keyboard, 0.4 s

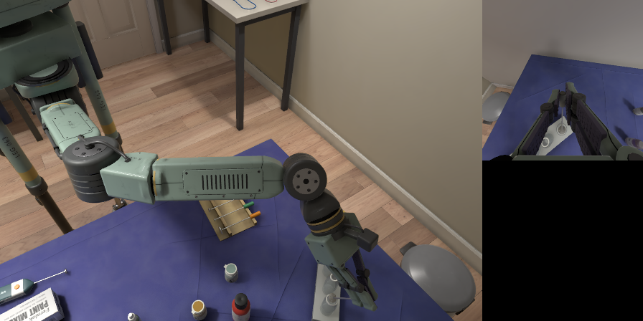R 221 609 231, 48 70 -53, -74 -1 -67, 10. Base. Camera 802, 0 74 67, 100 0 0

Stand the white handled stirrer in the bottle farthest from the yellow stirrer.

> f13 x10
